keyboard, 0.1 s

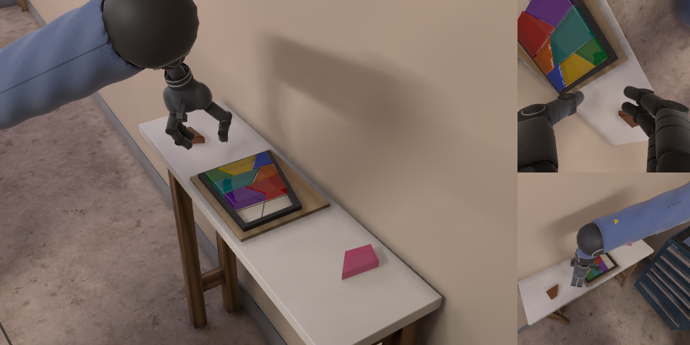R -153 718 1172, 20 95 24, -97 16 17, 66, tips 0 -45 176, 15 43 178, -15 43 178. Base. Camera 820, -2 58 82, 100 3 0

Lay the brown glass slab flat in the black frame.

> a8 w12 k1 q4 l1
